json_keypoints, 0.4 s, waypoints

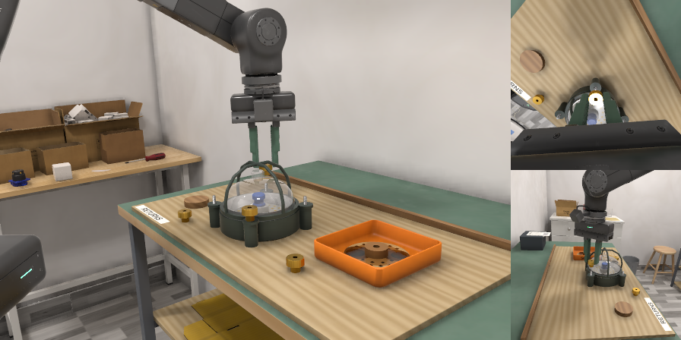R 559 222 108, 0 0 -100, 100 9 0, 24. Camera 616 -608 298, -9 97 -24, 100 8 -5
{"arm": {"points": [559.2, 221.6, 228.0, 537.8, 219.6, 108.0, 581.1, 223.5, 108.1]}}

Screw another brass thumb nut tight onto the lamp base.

{"arm": {"points": [559.1, 221.5, 212.0, 549.3, 220.7, 92.0, 569.6, 222.5, 92.0]}}
